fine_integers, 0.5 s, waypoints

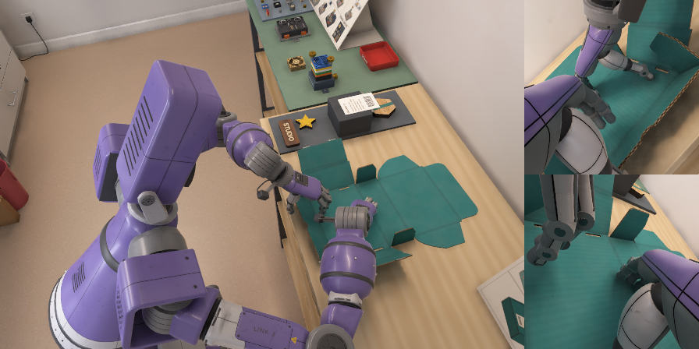R 566 -52 868, 2 0 -100, 72 69 1, 96, tips 13 -22 117, 21 115 118, 3 119 118, -13 117 115. L 455 23 920, 0 0 -100, -91 41 0, 66, tips 15 -4 125, 21 -84 125, 4 -85 125, -12 -86 121. Base. Camera 200 -595 1898, 15 62 -77, 93 -34 -10
56583,-5233,86835,12276,28758,146,9600,1307,-2235,11729,2059,11543,11824,277,11900,11798,-1268,11746,11535,45540,2251,92027,17114,-26324,18,6620,1498,-355,12506,2069,-8425,12544,403,-8526,12519,-1225,-8640,12136,0,0,0

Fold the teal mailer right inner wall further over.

56343,-5308,86073,12272,28867,4,9600,1529,-2250,11744,2055,11470,11827,436,11545,11946,-1275,11741,11541,49830,2095,91350,16741,-25745,-1537,5337,1545,-1440,12475,2082,-7844,12544,403,-8159,12520,-1225,-7937,12137,-8,-4,1
